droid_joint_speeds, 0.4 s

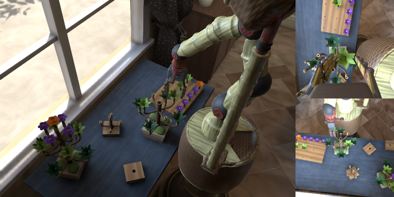R joints 12 -18 27 132 0 38 67, 323 -62 335, 0 0 -100, -98 -18 0, 76. Torso joints 253. Base. Camera -83 839 1390, 36 -56 -75, -82 -56 3

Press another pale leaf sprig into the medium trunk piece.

[0.01, -0.08, -0.14, -0.03, -0.02, 0.28, 0.00, 0.39, 0.000, 0.000, 0.000, 0.000]
